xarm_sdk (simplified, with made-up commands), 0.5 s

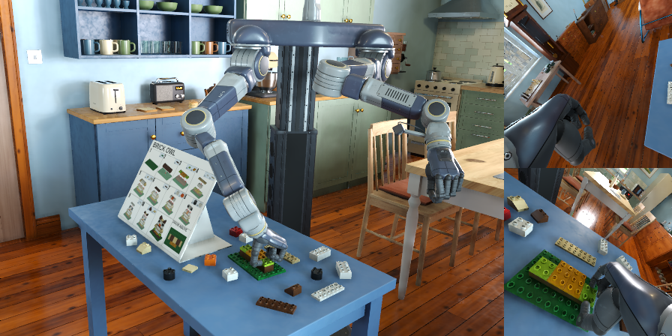R 440 -205 19, -3 -5 -100, -39 92 -4, 15, tips 18 25 106, 18 66 106, 6 45 63, -10 43 56, -22 41 51. L 561 200 242, 0 0 -100, -99 17 0, 0, tips 17 -38 106, 18 -57 108, 6 -43 74, -10 -41 66, -21 -39 59. Base. Camera 1573 -451 641, -95 16 -28, 16 99 3
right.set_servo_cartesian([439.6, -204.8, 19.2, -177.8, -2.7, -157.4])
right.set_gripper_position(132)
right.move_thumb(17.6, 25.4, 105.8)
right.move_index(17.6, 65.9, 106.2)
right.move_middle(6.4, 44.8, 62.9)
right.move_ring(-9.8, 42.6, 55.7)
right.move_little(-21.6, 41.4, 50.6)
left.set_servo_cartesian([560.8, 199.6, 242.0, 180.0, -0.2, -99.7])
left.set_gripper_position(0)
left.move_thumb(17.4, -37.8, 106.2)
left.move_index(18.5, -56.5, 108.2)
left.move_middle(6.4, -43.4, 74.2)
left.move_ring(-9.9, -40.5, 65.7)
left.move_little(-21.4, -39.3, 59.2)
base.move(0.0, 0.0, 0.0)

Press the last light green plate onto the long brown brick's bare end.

right.set_servo_cartesian([440.1, -204.4, 20.8, -179.6, -2.6, -156.7])
right.set_gripper_position(2)
right.move_thumb(19.5, 47.3, 96.8)
right.move_index(21.4, 45.7, 96.7)
right.move_ring(-9.9, 42.7, 55.3)
right.move_little(-20.8, 40.6, 51.4)
left.set_servo_cartesian([563.0, 199.2, 240.9, 179.9, -0.1, -99.7])
left.move_thumb(17.5, -37.8, 107.1)
left.move_index(18.4, -56.3, 108.2)
left.move_middle(6.2, -43.6, 74.2)
left.move_ring(-9.9, -40.5, 64.9)
left.move_little(-21.1, -39.4, 58.5)
base.move(0.1, 0.0, 0.0)
